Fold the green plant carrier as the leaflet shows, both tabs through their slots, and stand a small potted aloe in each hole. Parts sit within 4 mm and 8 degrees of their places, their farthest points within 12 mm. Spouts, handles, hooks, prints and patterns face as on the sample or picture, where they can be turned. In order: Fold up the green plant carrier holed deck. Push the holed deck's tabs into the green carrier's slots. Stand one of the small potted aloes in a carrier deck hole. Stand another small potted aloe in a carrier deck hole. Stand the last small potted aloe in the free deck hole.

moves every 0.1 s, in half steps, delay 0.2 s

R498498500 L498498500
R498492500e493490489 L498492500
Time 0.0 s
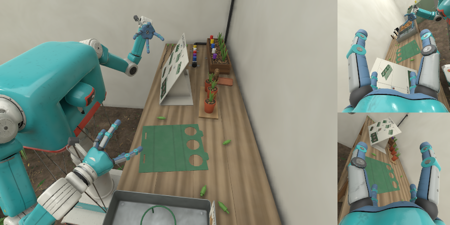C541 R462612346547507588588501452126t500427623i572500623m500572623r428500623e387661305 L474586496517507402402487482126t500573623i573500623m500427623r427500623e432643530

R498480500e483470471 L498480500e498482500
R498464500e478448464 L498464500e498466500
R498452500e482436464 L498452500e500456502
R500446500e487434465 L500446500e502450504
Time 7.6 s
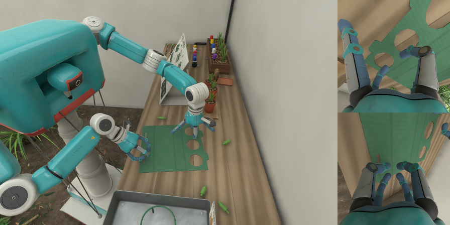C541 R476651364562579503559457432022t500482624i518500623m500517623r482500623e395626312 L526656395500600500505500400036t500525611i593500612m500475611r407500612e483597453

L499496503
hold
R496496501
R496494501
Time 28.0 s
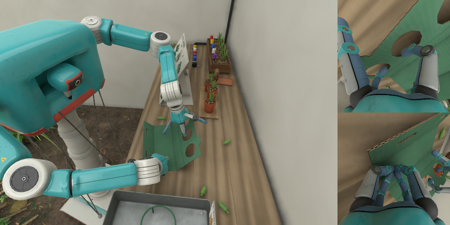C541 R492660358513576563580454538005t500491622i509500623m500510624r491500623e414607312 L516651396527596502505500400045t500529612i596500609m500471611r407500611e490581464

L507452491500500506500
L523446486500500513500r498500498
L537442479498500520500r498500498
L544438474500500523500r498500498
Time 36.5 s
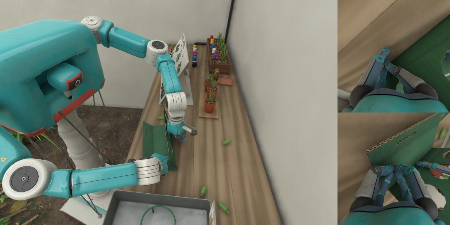C541 R492660358514576563580454538005t500491623i509500623m500510624r491500623e414607312 L507659386501600500509500400000t500482615i521500631m500476631r478500631e486587453

L502498499t500494495
Li504500500m500504499
Li504500500
Li504500500
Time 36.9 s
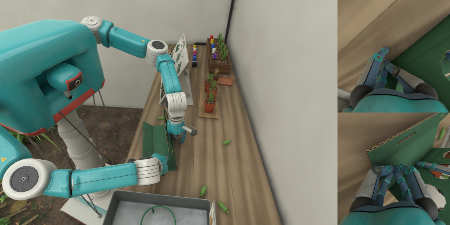C541 R492660358514576563580454538005t500491623i509500623m500510624r491500623e414607312 L507659386501600500509500400000t500481615i524500631m500475632r477500632e486587453

Li504500500
Li504500500
Li504500500
Li504500499
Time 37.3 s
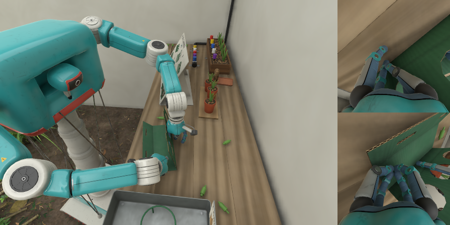C541 R492660358514576563580454538005t500491623i509500623m500510624r491500623e414607312 L507659386501600500508500400000t500481614i528500631m500475632r477500632e486587453

Li504500499
Li504500499
Li504500499
L500500500i504500499
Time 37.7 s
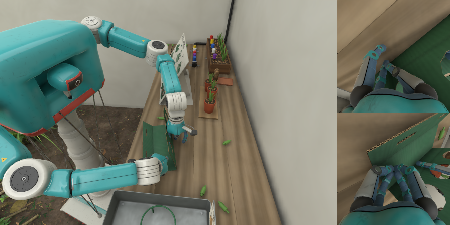C541 R492660358514576563580454538005t500491623i509500623m500510624r491500623e414607312 L507659386501600500508500400000t500481614i532500630m500475632r477500632e486587453

Rt500493504 L500504500501500497500i504500499
L500508500501498496500i504500499
L500512500i504500499
L500514500501498497500i504500499
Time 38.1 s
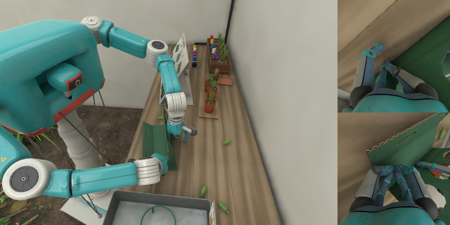C541 R492660358514576563580454538005t500491623i509500623m500510624r491500623e414607312 L507659386502600500509500400000t500481614i536500629m500475632r477500632e486587453

Rr492500503 Li504500499
Rt500492503 Li504500499r501500500
Li504500498
Li504500498
